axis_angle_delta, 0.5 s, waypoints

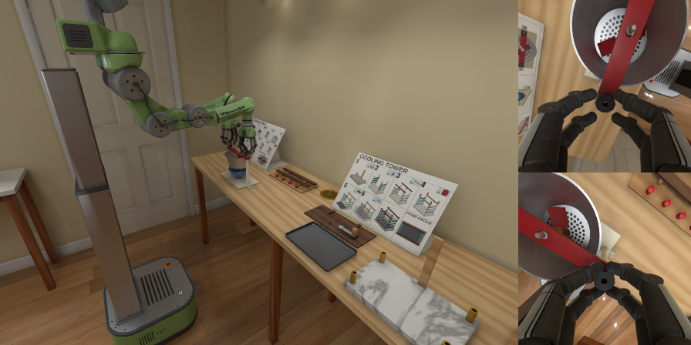R 623 -99 208, 0 0 -100, 58 -81 0, 2, tips 19 -8 146, 18 9 146, -18 8 146, -18 -8 146. L 623 113 210, 0 0 -100, -96 -29 0, 21, tips 18 19 146, 18 -18 147, -18 -18 146, -18 18 146. Base. Camera -45 -1222 668, 51 76 -41, 83 -55 1

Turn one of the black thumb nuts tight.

right position: -0.2 0.1 -1.2; gripper: 0.3; thumb: -0.1 0.0 0.0; index: 0.0 0.1 0.0; middle: 0.0 0.0 0.1; ring: 0.0 0.0 0.0
left position: -0.1 -0.1 -1.1; gripper: 2.1; thumb: 0.0 0.0 0.0; index: 0.0 0.0 0.0; middle: 0.0 0.0 0.0; ring: 0.0 0.0 0.0
base: 0.0 0.0 0.0
